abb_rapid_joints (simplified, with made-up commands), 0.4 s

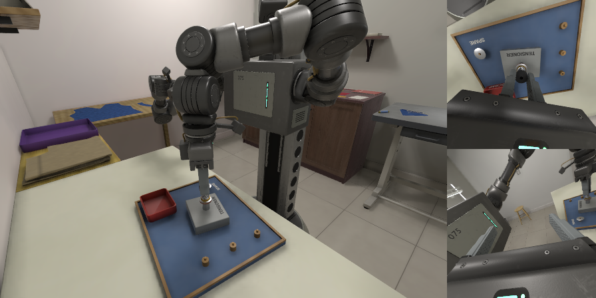R joints 47 41 -19 138 -51 27 -72, 339 -79 242, -21 98 -7, 94 18 -27, 110. L joints 120 24 -121 89 -73 28 114, 576 240 103, 0 1 -100, 61 79 0, 23. Torso joints 579. Camera 816 580 388, -60 -68 -42, -74 67 -3
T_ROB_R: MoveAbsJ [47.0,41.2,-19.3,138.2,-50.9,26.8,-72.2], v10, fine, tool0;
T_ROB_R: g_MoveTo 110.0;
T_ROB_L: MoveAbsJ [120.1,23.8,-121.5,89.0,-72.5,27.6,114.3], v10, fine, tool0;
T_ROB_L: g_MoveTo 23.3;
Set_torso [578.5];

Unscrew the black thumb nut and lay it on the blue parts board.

T_ROB_R: MoveAbsJ [46.9,41.2,-19.4,138.1,-50.9,26.8,-72.3], v10, fine, tool0;
T_ROB_L: MoveAbsJ [118.4,24.5,-118.2,88.0,-75.7,26.3,163.6], v40, fine, tool0;
T_ROB_L: g_MoveTo 17.2;
